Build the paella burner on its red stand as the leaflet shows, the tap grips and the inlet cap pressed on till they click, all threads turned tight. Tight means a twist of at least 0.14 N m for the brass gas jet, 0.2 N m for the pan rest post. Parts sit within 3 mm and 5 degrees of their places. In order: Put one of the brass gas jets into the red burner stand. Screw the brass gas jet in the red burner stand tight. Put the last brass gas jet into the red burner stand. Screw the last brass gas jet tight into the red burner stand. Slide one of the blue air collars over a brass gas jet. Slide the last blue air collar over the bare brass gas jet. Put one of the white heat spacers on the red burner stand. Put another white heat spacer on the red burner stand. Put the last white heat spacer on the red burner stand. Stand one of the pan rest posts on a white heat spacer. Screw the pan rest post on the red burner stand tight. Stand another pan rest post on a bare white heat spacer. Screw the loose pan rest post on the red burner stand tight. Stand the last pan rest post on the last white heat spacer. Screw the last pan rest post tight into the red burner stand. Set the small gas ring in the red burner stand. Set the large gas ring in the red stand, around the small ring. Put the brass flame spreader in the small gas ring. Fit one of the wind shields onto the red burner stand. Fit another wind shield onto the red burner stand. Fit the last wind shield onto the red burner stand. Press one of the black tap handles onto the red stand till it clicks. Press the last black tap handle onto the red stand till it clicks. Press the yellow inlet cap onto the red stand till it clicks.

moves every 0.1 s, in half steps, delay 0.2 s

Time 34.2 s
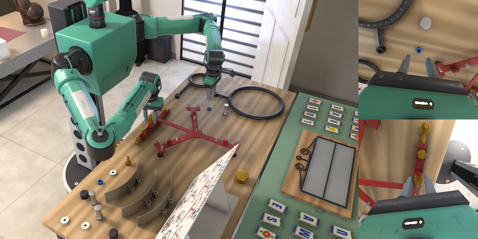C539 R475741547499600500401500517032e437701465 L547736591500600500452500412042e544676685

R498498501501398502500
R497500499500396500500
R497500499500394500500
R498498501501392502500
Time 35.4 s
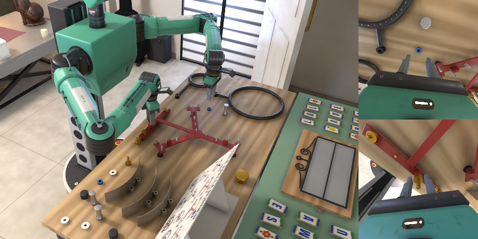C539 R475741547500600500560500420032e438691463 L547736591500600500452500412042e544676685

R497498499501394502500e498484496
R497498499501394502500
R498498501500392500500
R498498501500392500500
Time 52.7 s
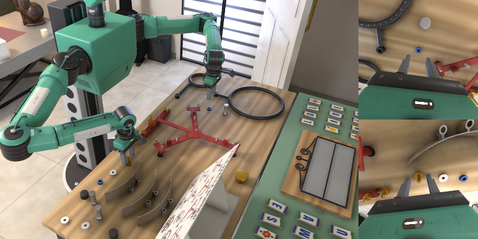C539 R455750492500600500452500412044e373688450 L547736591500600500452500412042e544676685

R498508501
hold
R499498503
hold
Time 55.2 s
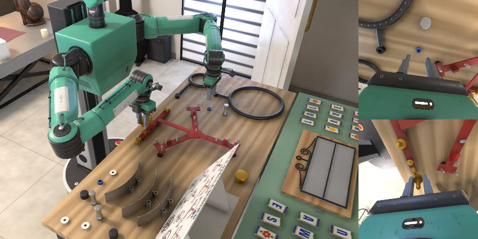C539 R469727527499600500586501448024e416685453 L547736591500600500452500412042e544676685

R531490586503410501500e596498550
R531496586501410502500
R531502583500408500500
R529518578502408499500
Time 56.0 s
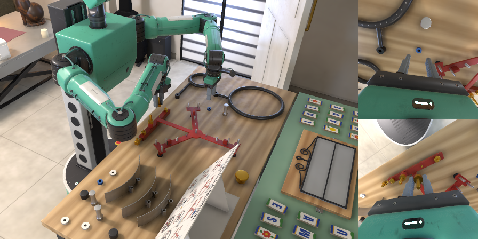C539 R484729563499600500566501575024e456687477 L547736592500600500452500412042e544676685

R496542497
R497520499499500498500
R497506499
hold
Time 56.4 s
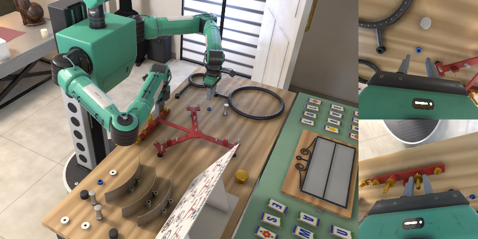C539 R485742565499600500551500586024e456695478 L547736591500600500452500412042e544676685

hold
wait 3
R496498497
hold
hold
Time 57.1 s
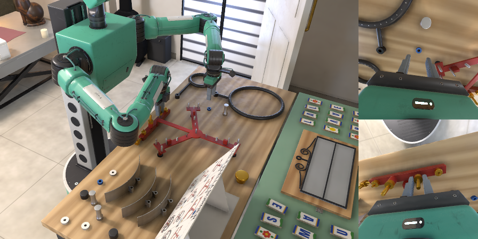C539 R485743565500600500551500586024e456695478 L547736592500600500452500412042e544676685

hold
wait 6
R498502501
R498504501
R498506501
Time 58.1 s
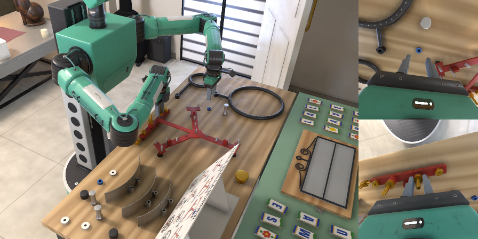C539 R484743565500600500551500586024e456695478 L547736591500600500452500412042e544676685

R497508499
R497508499
R497508499
R497508499
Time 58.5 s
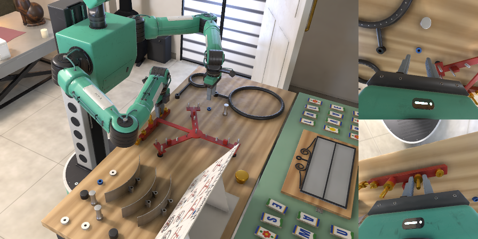C539 R484745565500600500551500586024e456696478 L547736591500600500452500412042e544676685

R497506499
R498502501
hold
hold
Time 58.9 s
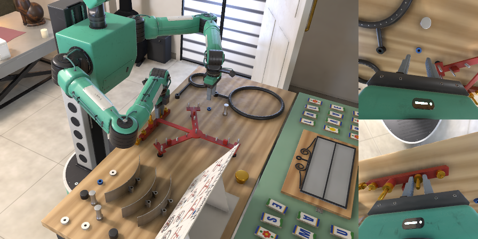C539 R484746565500600500551500586024e455697478 L547736591500600500452500412042e544676685

R498500501500518500500
R498500501500554500500
R498502501499582498500
R498502501501590497500
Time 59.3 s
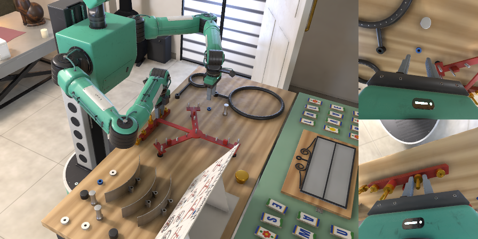C539 R484746565499600500566501575024e455698478 L547736591500600500452500412042e544676685

R498500501501592497500
R498500501502594499500
R498500501502592499500
R498500501499592498500
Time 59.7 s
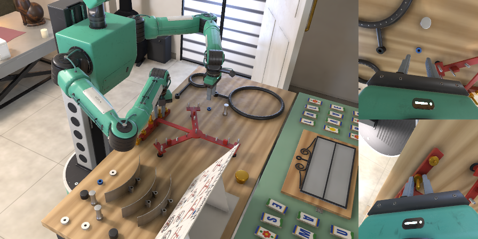C539 R484746565499600500597501524024e455702479 L547736591500600500452500412042e544676685

R498500501499592498500
R498500501501592497500
R496500502501592497500
R496500502501592497500
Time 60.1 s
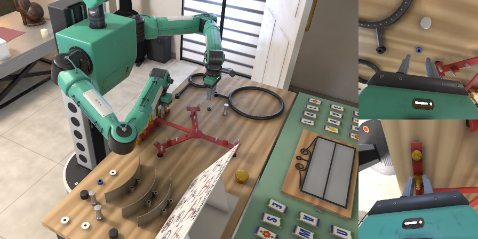C539 R484746565499600500590501455024e454707480 L547736591500600500452500412042e544676685

R497500504499592498500
R497500504499592498500
R497500504501592497500
R497500504501592497500
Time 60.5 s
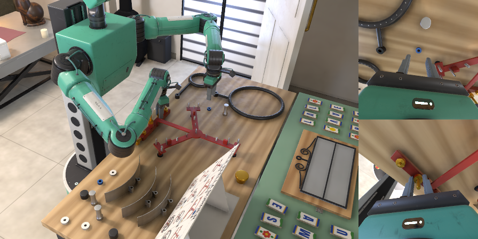C539 R484747565499600500540500408024e453712482 L547736591500600500452500412042e544676685

R497500504502592499500
R497500504502592499500
R497500504501592497500
R497500504501592497500
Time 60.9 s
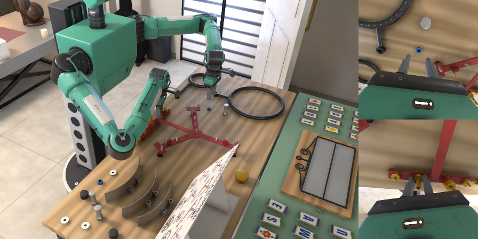C539 R484747565499600500471500404024e451719484 L547736591500600500452500412042e544676685

R498500505502592499500
R498498505502592499500
R498500505502592499500
R498500505501592497500
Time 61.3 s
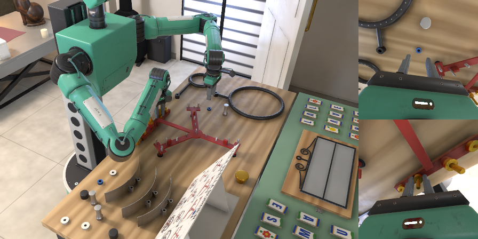C539 R484747565499600499416499446024e450726488 L547736591500600500452500412042e544676685

R500500504503580496500
R498500505504546498500
hold
hold
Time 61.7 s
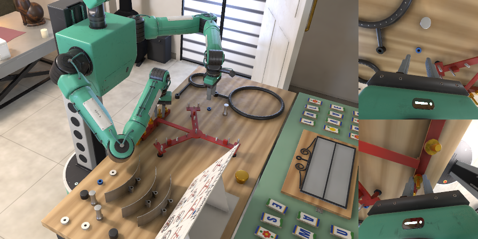C539 R484747565499600500400499506024e448730490 L547736591500600500452500412042e544676685

R498498505502500499510e500480488
R498498505502492499508e506462478
R498498501500454500500e520418457
R498496496500414500500e530370443
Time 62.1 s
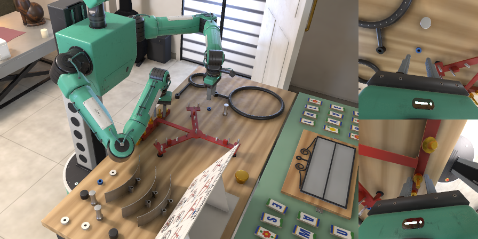C539 R484747565499600500400499506034e449728489 L547735591500600500452500412042e544676685

R500496496501398502500e524380455
R496496497501394502500
R497496499501392502500
R497498499501394502500
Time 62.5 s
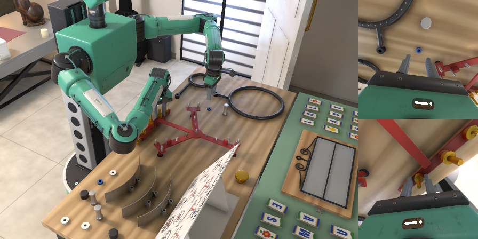C539 R484746565500600500423500437032e454704480 L547736592500600500452500412042e544676685

R497500499501394502500
R497498499501394502500e503472494
R498498501501394502500
R499498498500394500500
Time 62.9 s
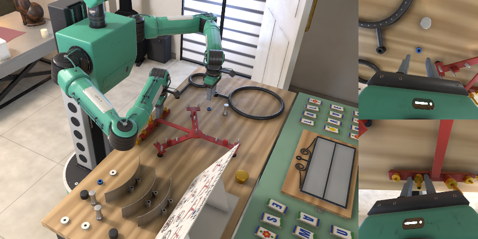C539 R484746565499600500483500401032e455701479 L547736591500600500452500412042e544676685

R497498499500394500500
R497498499498394501500
R498498501499394503500
R498498501501394502500
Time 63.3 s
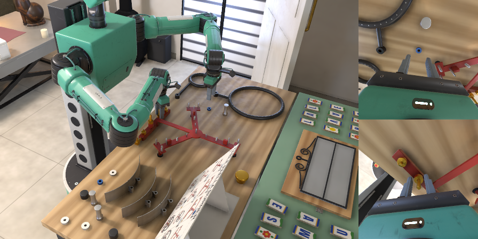C539 R484746565500600500560500420032e456695478 L547736591500600500452500412042e544676685

R497500499501392502500
R497500499500392500500
R497498499500394500500e503474496
R497498499501394502500
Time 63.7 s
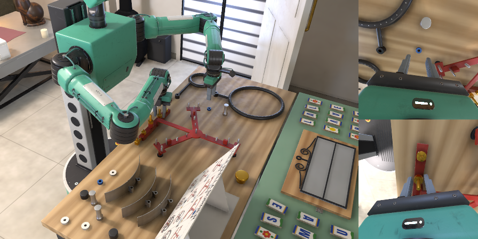C539 R484746565499600500599501490032e457691478 L547736591500600500452500412042e544676685

R500498500501394502500
R498498501500394500500
R497498499500394500500
R497498499500394500500
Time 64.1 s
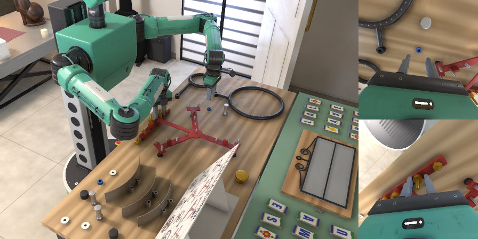C539 R484746566499600500569500573032e457686478 L547736591500600500452500412042e544676685

R497500499501392502500
R498500501501392502500
R500498500500394500500
R497498499500398500500
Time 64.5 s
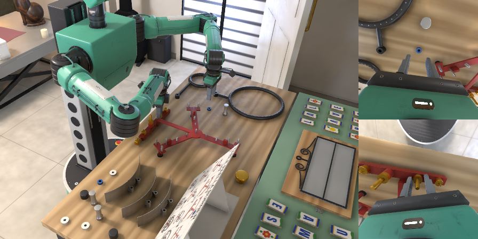C539 R484746566499600500493500600032e458683478 L547736591500600500452500412042e544676685

R497498499500420500500
R497498499500448500500
R497498499500474500500
R497498499500492500500
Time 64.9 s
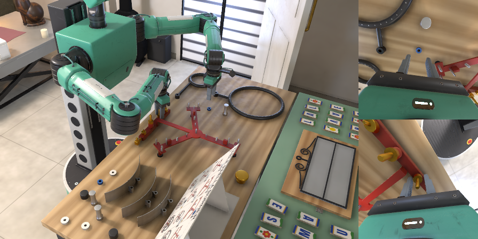C539 R484746566500600500440500580032e458681478 L547736592500600500452500412042e544676685

hold
R498498501500500500485
hold
hold
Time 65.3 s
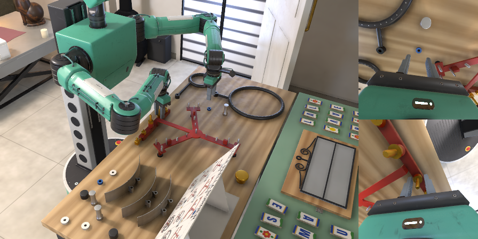C539 R484746565500600500434500575030e458681478 L547736591500600500452500412042e544676685

hold
R496498502500508500500e501498502
R496498502500546500490e500502500
R496498502502588499500
R496498502501606497500
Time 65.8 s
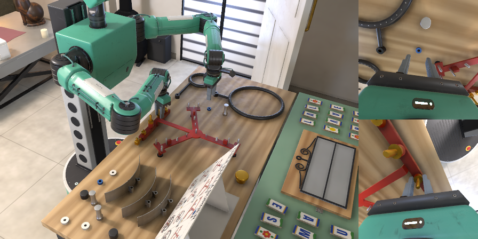C539 R484746565500600500436500577024e458680478 L547736591500600500452500412042e544676685

R496498502501608497500
R496498502501610497500e497512499
R497498504500610500500
R497498504500610500500
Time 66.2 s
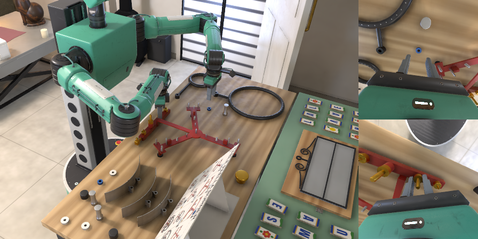C539 R485746565500600500504500600024e458684478 L547736591500600500452500412042e544676685

R497498504501610497500
R497498504501610497500
R498498505501608497500e498516501
R498498505501608497500
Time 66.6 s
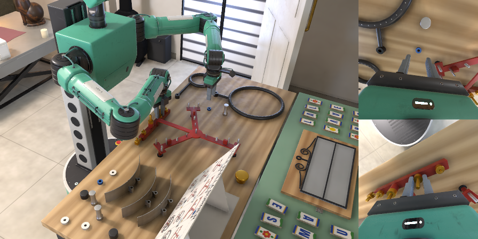C539 R484746565500600499583501555024e457688478 L547736591500600500452500412042e544676685

R498498505501610497500
R498498505503610496500
R498498505503608496500e495518498
R498498505501608497500
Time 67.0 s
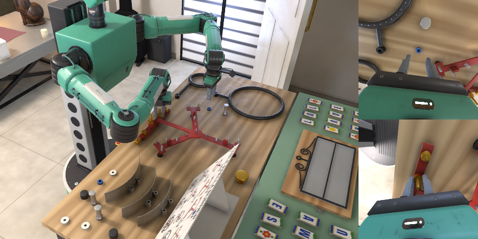C539 R484746565499600499599501486024e457690478 L547736591500600500452500412042e544676685

R499498507501610497500
R501498506501610497500
R501498506501612497500
R500498504501610497500e495522503
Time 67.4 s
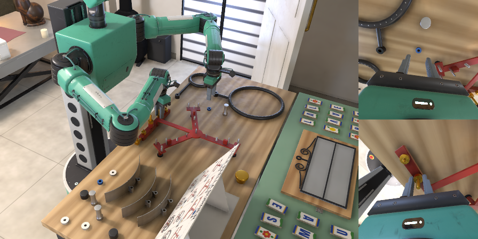C539 R484746565499600499557500418024e456695478 L547736591500600500452500412042e544676685

R500498504500610496500
R500498504500610496500
R500498504501608497500
R500498504501610497500e496524505
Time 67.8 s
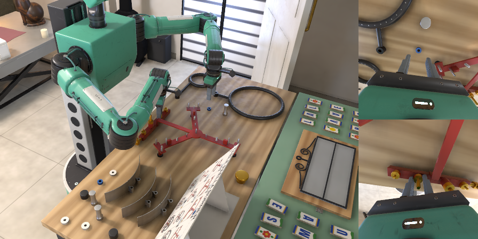C539 R484746565499600500477499403024e455700479 L547736591500600500452500412042e544676685

R500498504501610497500
R500498504501610497500
R500498504501606497500
R500498504501582497500e496518505
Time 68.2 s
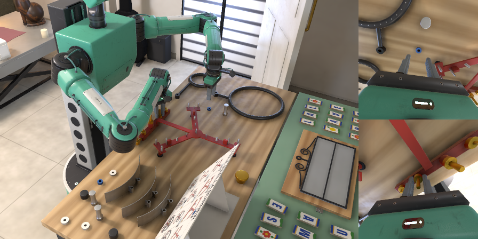C539 R484747565499600499413499451024e454705480 L547736591500600500452500412042e544676685

R500498504501552497500
R498498505501526497500
hold
hold
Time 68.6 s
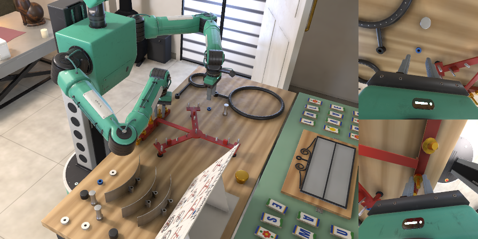C539 R484747565499600500400499510024e453709481 L547736591500600500452500412042e544676685

R498498501500500500500
hold
hold
hold
hold
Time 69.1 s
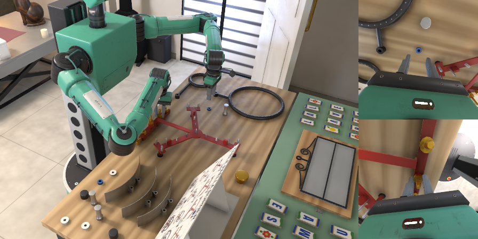C539 R484747565499600499401499513024e453710481 L547736591500600500452500412042e544676685

hold
hold
hold
R497498499500500500510
R497498499500500500508
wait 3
R498500501502474499500
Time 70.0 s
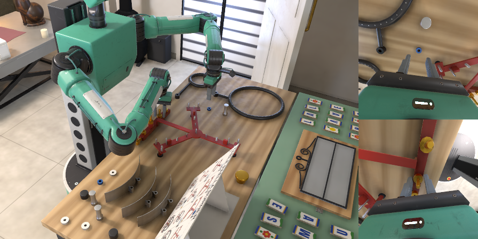C539 R484746565499600499401499513032e453710481 L547736592500600500452500412042e544676685

R499500503502430499500
R499498503500402500500
R498496501500394500500
R498498501501392502500
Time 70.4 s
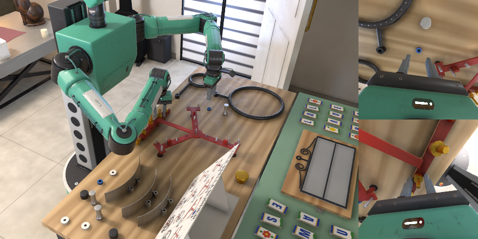C539 R484747565500600500405500468032e454707480 L547736591500600500452500412042e544676685

R497498499501392502500
R497498499501394502500e504468491
R497500499501394502500
R497500499500394500500
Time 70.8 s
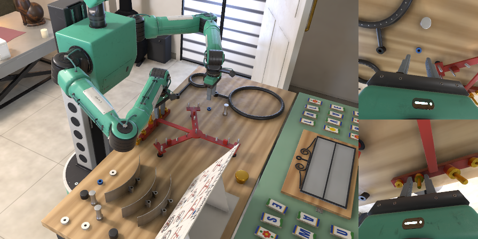C539 R484747566500600500450500413032e454703479 L547736591500600500452500412042e544676685

R497498499500394500500
R497498499499394503500
R497498499499394503500
R498498501500394500500
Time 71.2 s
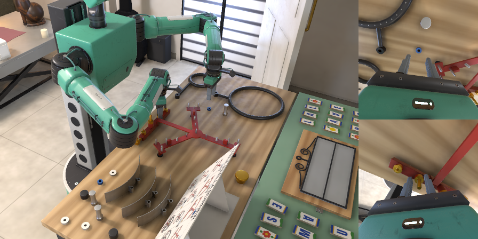C539 R484747565500600500529500404032e455697478 L547736591500600500452500412042e544676685

R499498498500394500500
R499498498501394502500
R497498499501394502500
R497498499500394500500e503474496
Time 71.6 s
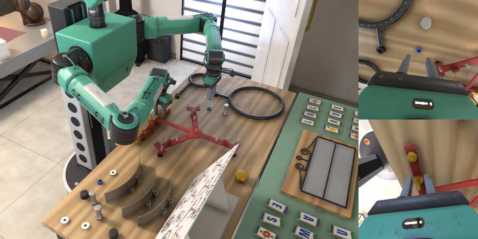C539 R484746565499600500594501465032e456692478 L547736591500600500452500412042e544676685

R497500499500392500500
R498498501500392500500
R497498499501394502500
R497498499501394502500
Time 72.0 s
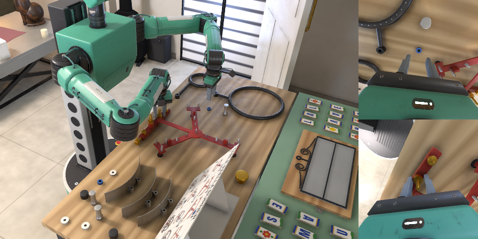C539 R484747565500600500594500535032e457688478 L547736592500600500452500412042e544676685

R497498499500394500500
R497498499500394500500
R497500499498396501500
R497500499500394500500
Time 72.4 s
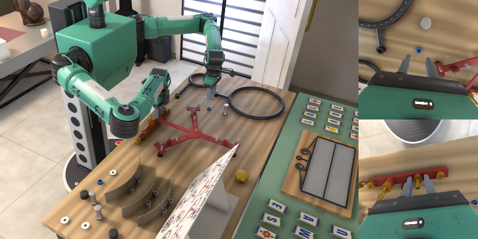C539 R484746565500600500538500593032e457685478 L547736591500600500452500412042e544676685

R500498500501394502500
R499498498501410502500e501484502
R497498499500434500500
R497498499500462500500
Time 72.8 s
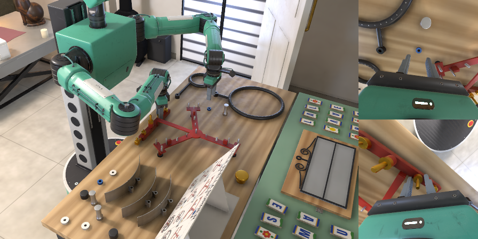C539 R484747565499600500461500592032e458682478 L547736591500600500452500412042e544676685

hold
R497498499500498500500
R497498499500500500485
hold
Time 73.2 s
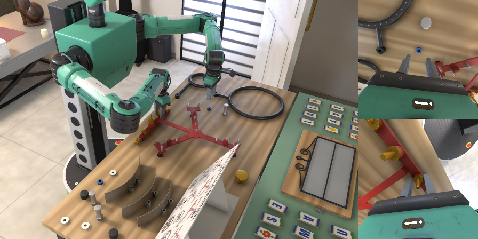C539 R484746565499600500440500580032e458680478 L547736592500600500452500412042e544676685

hold
hold
hold
R498500501500528500500
R498500501499572498490
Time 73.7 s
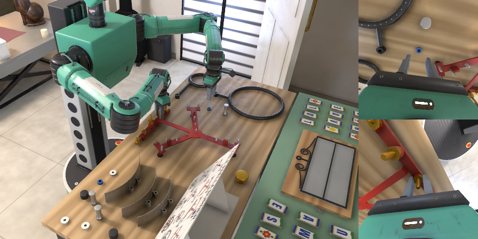C539 R484746565499600500440500580024e458680478 L547736591500600500452500412042e544676685

R498500501501600497500
R498498501501606497500e496514497
R498498501499606498500
R498498501499606498500
